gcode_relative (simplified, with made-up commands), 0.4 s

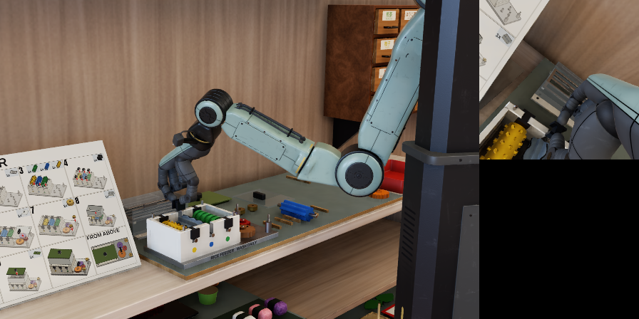R 333 493 112, -7 -5 -100, 83 55 -9, 6, tips 23 37 129, 24 72 130, 8 53 77, -13 50 69. Base. Camera -1117 628 579, 95 -18 -24, -19 -98 1

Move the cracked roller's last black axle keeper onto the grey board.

G91 G1 X62.3 Y-39.0 Z20.2 A0.0 B0.0 C0.0 S0.0
M100 (thumb) -0.1 1.1 0.1
M100 (ring) 0.0 1.1 -1.0
